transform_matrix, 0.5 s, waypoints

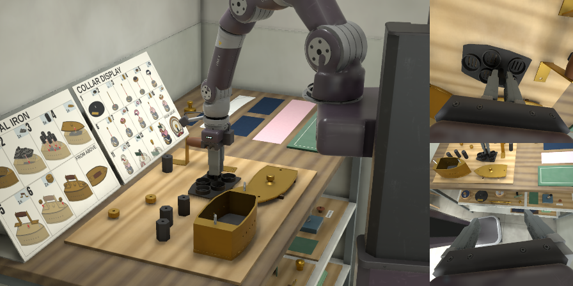R 353 -81 263, -1 68 -73, 100 1 -1, 94. L 294 477 58, -1 -1 -100, 97 -24 -1, 17. Base. Camera -1384 240 818, 92 13 -37, 14 -99 1
right matrix: 0.001 1.000 -0.011 0.353 0.732 0.007 0.681 -0.081 0.681 -0.009 -0.732 0.263; gripper: 0.094
left matrix: 0.241 0.971 -0.009 0.294 0.971 -0.241 -0.007 0.477 -0.009 -0.007 -1.000 0.058; gripper: 0.017
base: 0.000 0.000 0.000

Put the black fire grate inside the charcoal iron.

right matrix: 0.000 1.000 -0.010 0.352 0.731 0.007 0.682 -0.081 0.682 -0.007 -0.731 0.263
left matrix: -0.213 0.977 -0.009 0.270 0.977 0.213 -0.005 0.479 -0.003 -0.010 -1.000 0.135; gripper: 0.008
